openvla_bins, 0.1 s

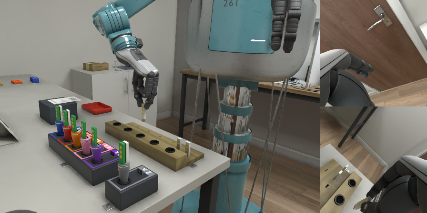R -42 -9 617, -4 96 28, 71 22 -67, 1, tips 15 35 124, 16 58 125, 7 45 62. L 207 -112 422, -4 96 28, 39 -24 89, 96, tips 15 12 123, 21 -106 124, 4 -106 125. Base. Camera 313, 4 -96 -28

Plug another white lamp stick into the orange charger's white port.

110 126 123 129 126 128 1 128 128 128 128 128 128 128 128 128 128 128 128 128 128 128 255 128 128 128 128 128 128 128 128 128 128 128 128
